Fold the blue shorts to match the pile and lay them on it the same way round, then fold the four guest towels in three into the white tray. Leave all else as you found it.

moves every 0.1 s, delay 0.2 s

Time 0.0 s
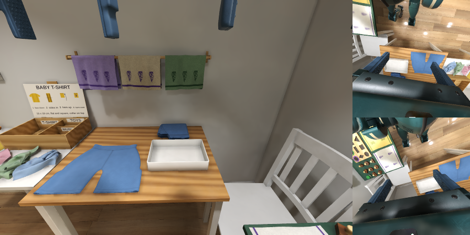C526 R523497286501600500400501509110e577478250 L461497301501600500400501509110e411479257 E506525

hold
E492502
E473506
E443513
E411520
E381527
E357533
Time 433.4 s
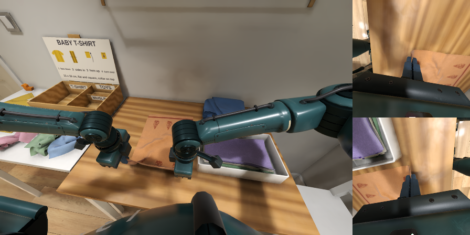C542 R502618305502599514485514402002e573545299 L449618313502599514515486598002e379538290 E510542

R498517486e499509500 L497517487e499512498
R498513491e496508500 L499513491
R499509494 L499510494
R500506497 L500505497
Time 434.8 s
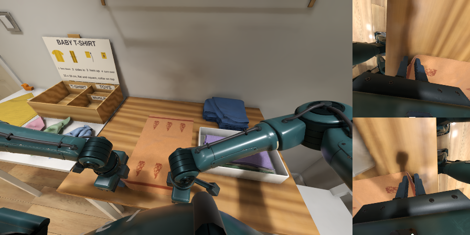C542 R501629295501600509485510402024e571552299 L447629303501600510515490598024e378544289 E510542

R500489499498500500500 L500489499
R500481500498500500507 L500481500498500500507
R500474501498500501500 L500475501497500500500
R501472502498500501500 L500473502
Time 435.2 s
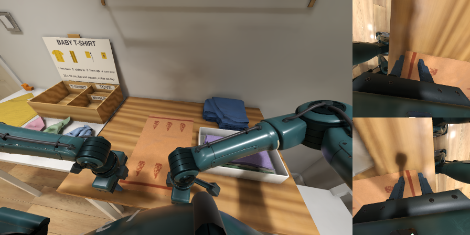C542 R501626294501600507485508401041e571549299 L447626302501600508515492598041e376543287 E510542

R501477506498500500500 L501477505498500501500
R502483510498500500500 L501483510498500501500
R503488517498500500500 L502488517498500501500
R504488523498500500503 L504489523498500500503
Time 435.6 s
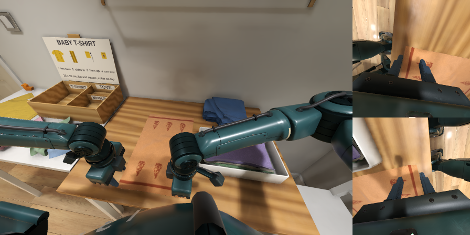C542 R501616295501600505485505401044e573545299 L447616303501600505515495599044e375540286 E510542

R505491529498500500500 L505491529498500500500
R506492534498500500500 L506492535498500500500e515490517
R507495540498500500500 L507494541498500501500
R508497540498500501500e500497501 L507497540
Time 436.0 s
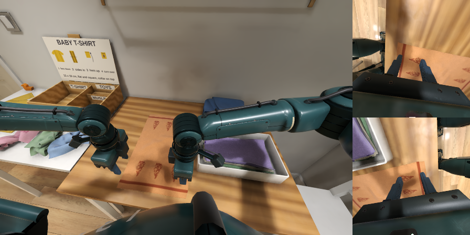C542 R503611306500600502485502401047e576543299 L449611314501600502515498599047e380536292 E510542

R505498526e499497500 L505499526
R502499510
L500499501
hold
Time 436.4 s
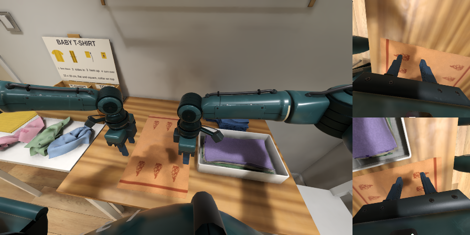C542 R505610319500600499485499401047e576542298 L451610327500600500515500599047e385534297 E510542

R500501500 L500501501
R500506500 L500506500
R500512501 L500512500
R500516502 L500515501
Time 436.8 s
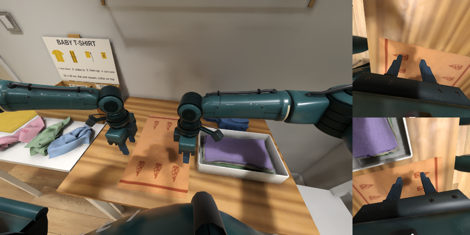C542 R505610319500600500485500401047e576542298 L451610327500600500515500599047e385535297 E510542

R500516502 L501515501
R500515501 L501515501
R500514502 L501515501
R500514503500499500500 L500515502500499500500
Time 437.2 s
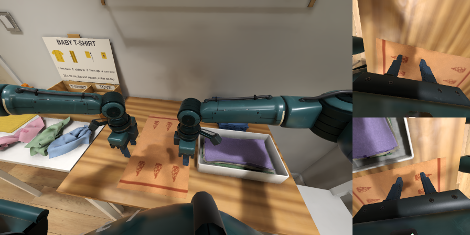C542 R505616319500600500485500401047e575546299 L451616327500600500515500599047e386537299 E510542

R501515502 L500515502
R501515502 L501514502
R501514503 L501514502
R500513503 L500514503
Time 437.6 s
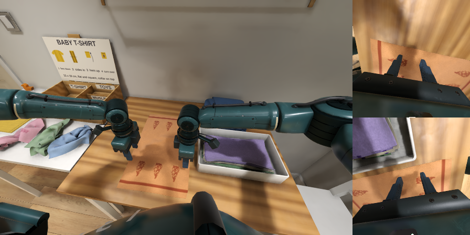C542 R505623320500600500486500401047e574550298 L451622328500600500514500599047e387540300 E510542

R500513503 L500515503
R501513503 L500515503
R501512503 L501513503
R500508502 L501508502
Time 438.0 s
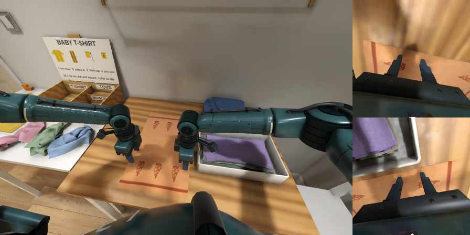C542 R505628322500600500486500401047e574553298 L452629329500600500514500599047e389543302 E510542

hold
R500502500500500500497 L500502501500500500497
L500502501500500499508
hold
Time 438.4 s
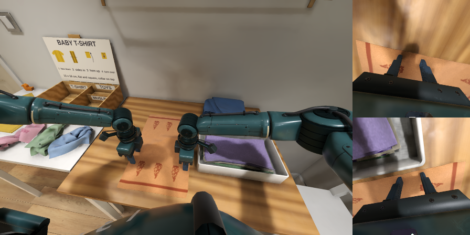C542 R506630323500600500486500401047e573554299 L452631330500600500514500599047e390543303 E510542

hold
hold
hold
R500502500500500500495 L499502500500500500493
hold
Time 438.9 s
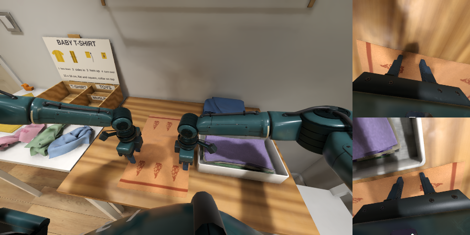C542 R506630323500600500486500401044e573554298 L452631330500600500514500599045e390543302 E510542

hold
hold
R500502500499500500493 L500502500500500500494
hold
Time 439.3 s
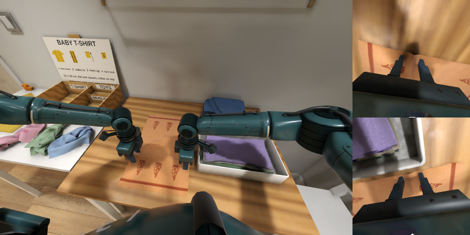C542 R505630323500600500486500401039e573554298 L452631330500600500514500599038e390543302 E510542

R500502499
hold
R500502499500500500494 L500502499500500500494
hold
hold
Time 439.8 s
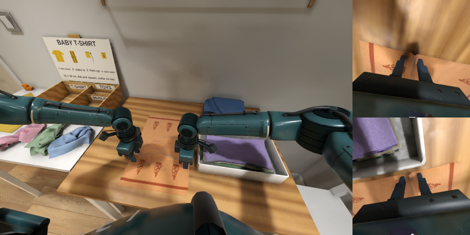C542 R505630323500600500486500401028e573554298 L452631330500600500514500599028e390543302 E510542

hold
R500502500500500500494 L500502500500500500494
hold
hold
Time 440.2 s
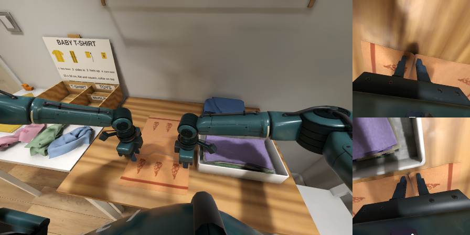C542 R505630323500600500486500401021e573554298 L452631330500600500514500599021e390543302 E510542

hold
R500502500499500500493 L500502500499500500493
hold
hold
R500502499
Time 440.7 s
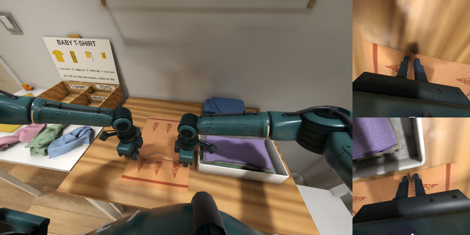C542 R505630323500600500486500401014e573554298 L452631330500600500514500599014e390543302 E510542

R500502499500500499493 L499502499500500500493
R500502499500500500493 L499502499500500500493
hold
R500502499500500500495
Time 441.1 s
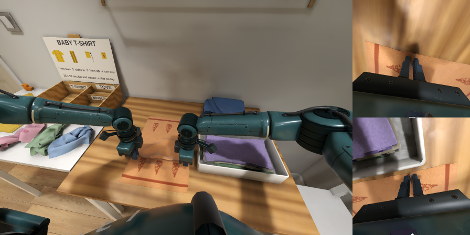C542 R505630323500600500486500401005e573554298 L452631330500600500514500599005e390543302 E510542

hold
hold
hold
hold
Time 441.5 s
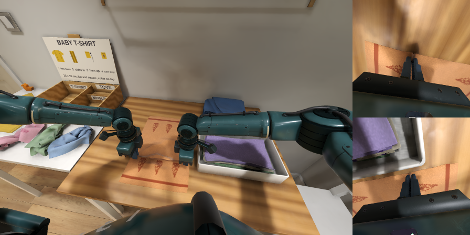C542 R505630323500600501486501401003e573554298 L452631330500600500514500599005e390543302 E510542

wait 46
R500501500 L500501499e500496501
R500499500e499496501 L500499499
R500496500 L500497500
R500492500 L499493500500500500495
R501486501501501500500 L500486502502500499500
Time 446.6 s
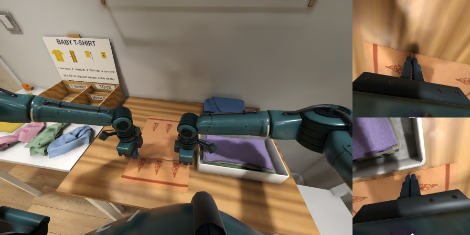C542 R505629323500600500486500401003e573552299 L452630330500600500514500599004e390542302 E510542

R501479503502501500500 L501478503503500499500
R501470504503500499500 L501469505503501500500
R501463504503500499500 L501463505503501500500
R501458505503501500500 L501459506503500500500
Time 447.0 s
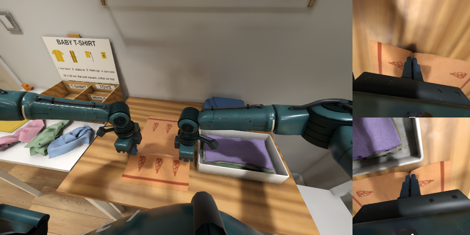C542 R506621323501600503486503401003e574548299 L452622331500600503515497599002e388539300 E510542

R501458505503501500500 L501458505503500499500
R501458505505500499500e502472499 L501459505505500499500e495484492
R501458505506500498500 L501459505506500499500e495484492
R502458505507500498500 L502458505507500499500e497485493
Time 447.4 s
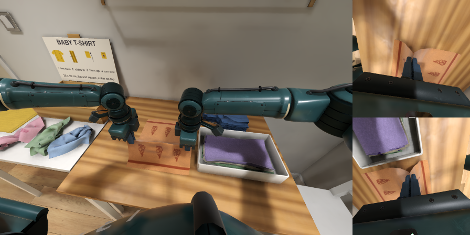C542 R506604325501600508485508402003e576538298 L453604333502600509515491599002e385533297 E510542

R503458505507500499500 L502458506507500499500e497486493
R503457505507500499500 L503457505507500499500
R503457504507500499500 L503458504507500499500
R503459504507500499500 L503460504507500499500
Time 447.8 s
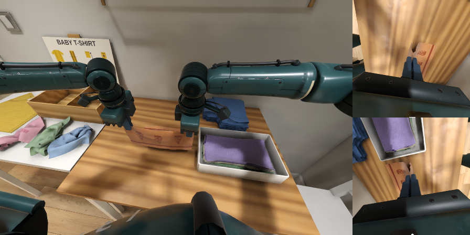C542 R507586327503598518485519403003e577527296 L453586336503598518515481597002e383527294 E510542

R504460503507500499500 L503460503507500499500
R505460502507500499500 L505460502507500499500
R507459501507500499500e504476490 L506459501508500499500e503483496
R509458500507500498500 L509459500507500499500
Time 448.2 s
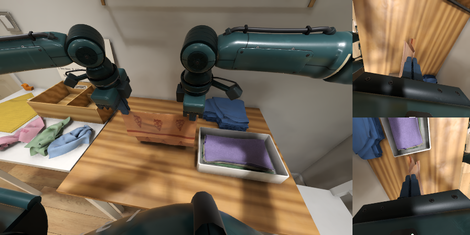C542 R509568329504596528485529405003e579518294 L455569337505596528514471595002e383522292 E510542

R511458499507500498500 L511458499507500499500
R514461499507500499500 L514461499507500499500
R516465498507500499500 L516465499508500499500
R518472497507500499500 L518472498507500499500
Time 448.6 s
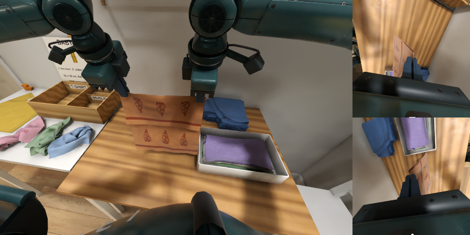C542 R513551328506592538486538409003e582509289 L460552336506592538514461591002e386515292 E510542

R519481497507500499500 L519481497506500499500e513484503
R523489497505500499500 L523488496505500499500
R528494495503500499500e524499484 L528494494
R535496492e530502480 L535497492502500500500
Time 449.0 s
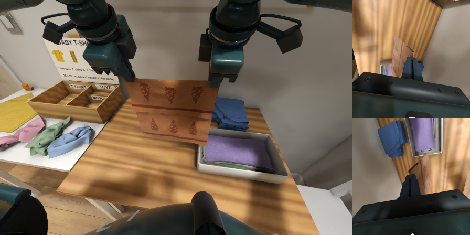C542 R521542327507588546487547413003e589506283 L468543335507588546513453587002e392508293 E510542

R541497490e535506476 L541498491
R545498490501500500500 L545498490
R546499490 L545498490501500499500
R545499490501501499500 L545499490502501499500
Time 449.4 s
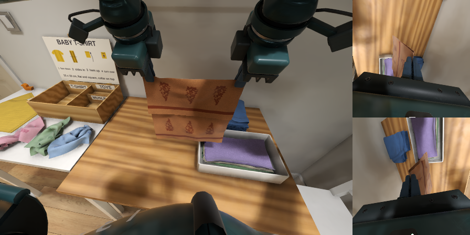C542 R538541323507587548487549414003e603509274 L484541331507588548513452587002e405501299 E510542

R543499489 L543499490e540485506
R541500490 L541500490
R540502490499500500500 L540501490
R541503490 L541502490499500500500
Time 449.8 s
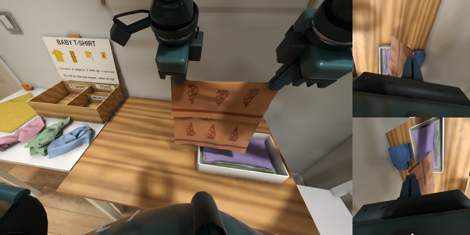C542 R556540319508587549487550414003e616515261 L502541327507587549513450586002e423495303 E510542

R541503489499500500500e520515465 L540503490
R539504490499500500500 L538504490499500500500
R534505491499500500500 L535505490499500499500e534497498
R526506493 L527506492499500499500
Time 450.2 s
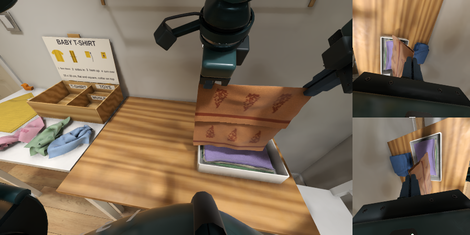C542 R573542315507588548487548413003e625522247 L519542323507587548514452586002e440493304 E510542

R520506494499500500500 L519506494499500500500
R512507495498500500500 L511507496498500500500
R506509496497500500500 L506509497498500500500
R503511497 L503511498498501500500
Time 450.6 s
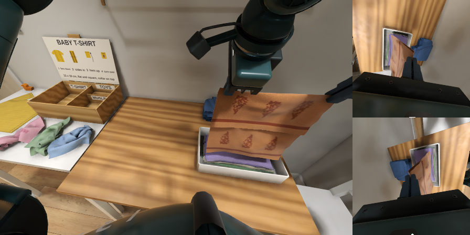C542 R582545312507588546487547413003e628527240 L528545320507589546513453588002e449494304 E510542

R503513498498500500500 L502513498498501500500
R502514498498500500500 L502514498497500500500
R501514498498500501500 L501515498
R500509499 L500510499499500501500
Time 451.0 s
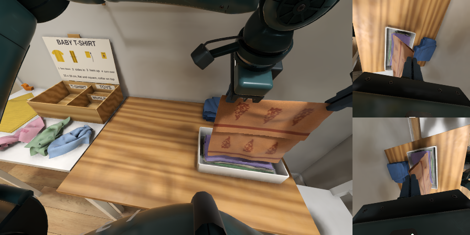C542 R583550311507590543487544411003e629529239 L529550319507590543514456589002e450496305 E510542

R500504500499500500500
hold
R500500500
hold
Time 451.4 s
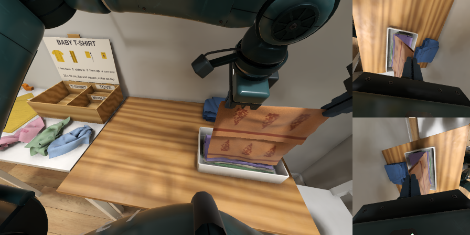C542 R583552311507591542487542410003e629529238 L529553319506590542514457589002e451497306 E510542

hold
hold
hold
E498500
E482500
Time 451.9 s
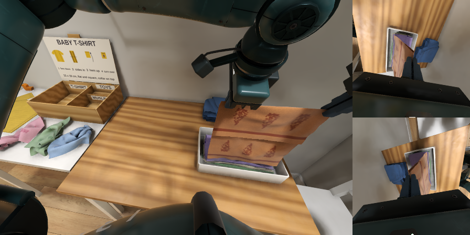C542 R583552311507591542487542410003e629529238 L529553319506590542514457589002e451497306 E510542

E453500
E423500
E404500
E409500
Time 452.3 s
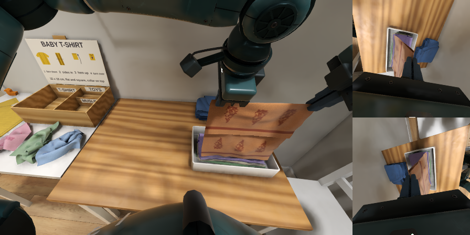C542 R570552323500591542500542409003e626529258 L516553323500590543501457590002e440497299 E501542

E433500
hold
hold
hold
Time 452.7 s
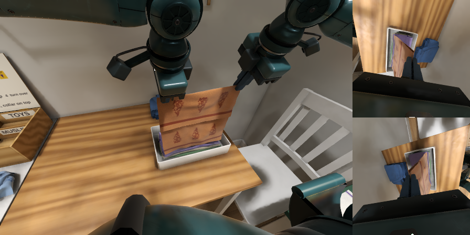C542 R536552341487591540529542414003e610529297 L485553324487590540472457586002e421497277 E483542

hold
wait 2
R500502499 L501502499499500499500
R500504498499500500500 L501504499
R500506499 L500506499
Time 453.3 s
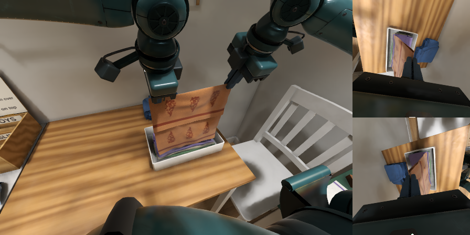C542 R534552342486591540530542414003e609529299 L483553324486591540470458586002e420497276 E482542

R500508501499500500500 L500508500499500500500
R498510507 L498510507
R495513514 L495513515e500507504
R492519522499500499500 L492519522499500500500e499511507
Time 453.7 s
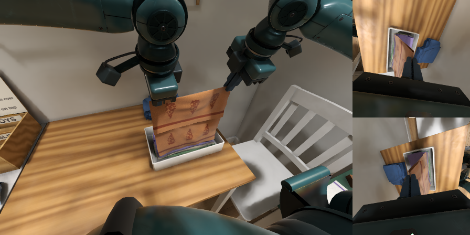C542 R534555342486591539530541414003e609530299 L483556324487591539470459586002e420499277 E482542

R491523526498500499500 L491523525498500499500e499515509
R492524525498500499500 L491524525498500499500
R493523523498500500500 L492523523498500499500
R493521520498500500500 L493521520498500499500
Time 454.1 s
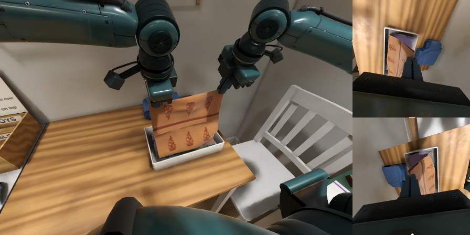C542 R531563351487592536531538413003e605532304 L480564333487592536470461587002e420505281 E482542

R493520519498500499500e490499510 L494521519498500499500
R494520518e489500510 L494520519498500499500
R494519518499500499500 L494520518
R494521518497500499500 L494520519498500499500
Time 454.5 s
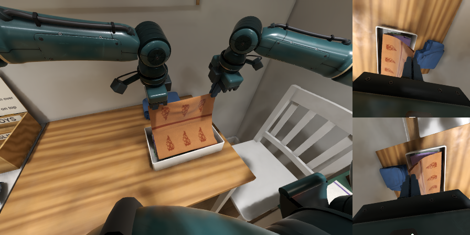C542 R528572360489594533531535412003e600532309 L477573342488594534469465588002e420512284 E482542

R493520519497500499500 L493520519497500499500
R493520520497500499500 L492520520497500499500
R493519519498500499500 L493519519497500499500
R493519519497500499500 L494519519497500499500
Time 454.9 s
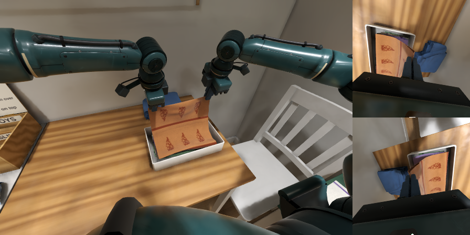C542 R526581368490595530532531411003e595535314 L474581350490595530469468590002e421519287 E482542

R494518518 L494518518498500499500
R496512512498500500500 L496512512
R499504504 L499504504500500500500
hold
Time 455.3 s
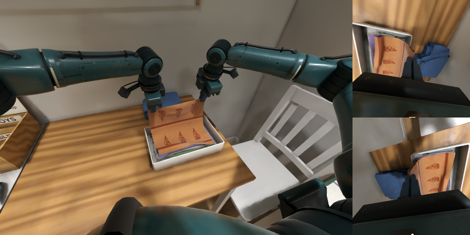C542 R523588375491596526532528409003e589537318 L471589357491596526468472591002e424526290 E482542

hold
hold
L499500500499500500500
R500500500
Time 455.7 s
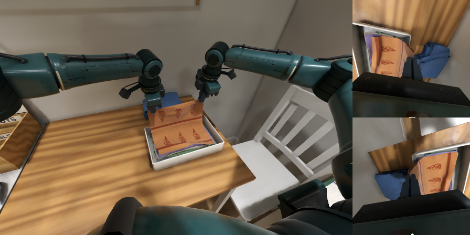C542 R523589376491596526532528409003e589537318 L471589358491596527468472591002e424526290 E482542

hold
hold
hold
hold
hold
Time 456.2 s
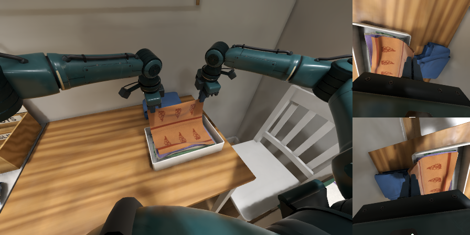C542 R523589376491596526532528409003e589537318 L471589358491596526468473591002e424526290 E482542

R501492496501500500500 L502493496501500500500
R503485491502500500500 L504485491502500501500e498485496
R505479487502500501500 L504479488503500501500
R505478486502500501500 L505478487
R505477486502500501500e511490491 L505477486502500500500
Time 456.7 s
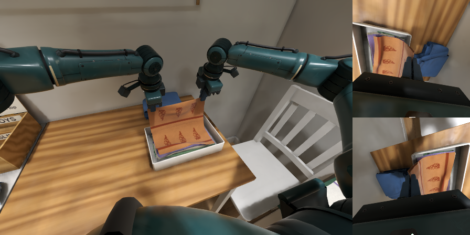C542 R524584373490595528532530410003e591536316 L472584355490595529469470590002e423521289 E482542

R505476485502500501500 L505476484502500501500
R506474483502500501500 L505474482502500501500
R506473482503500501500 L507473481503500501500
R507471480503500501500 L507470480503500501500e498477489
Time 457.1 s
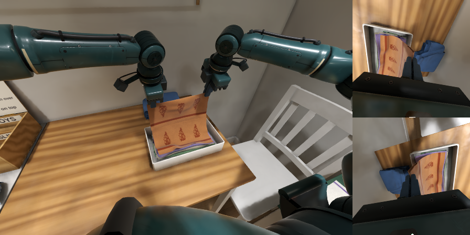C542 R526573366489594531531533411003e597532312 L475574348489594531469467589002e421514286 E482542

R507471480503500501500 L506472480503500501500
R505481486 L505481487
hold
hold
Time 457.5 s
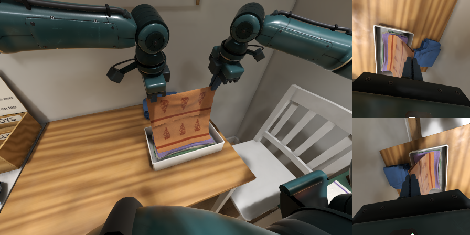C542 R529562359487593536531538413003e601530308 L477563341488593536470462587002e420506282 E482542

hold
L500500499
hold
hold
